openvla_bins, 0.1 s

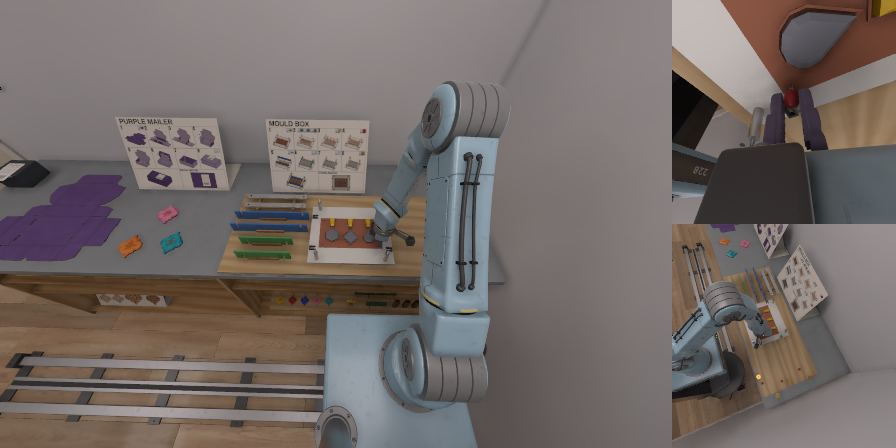R 157 69 806, 0 59 81, 28 -78 56, 15. Base. Head 1 54. Camera 742, 0 -59 -80

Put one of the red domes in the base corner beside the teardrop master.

128 129 129 127 128 128 34 128 128 128 128 128
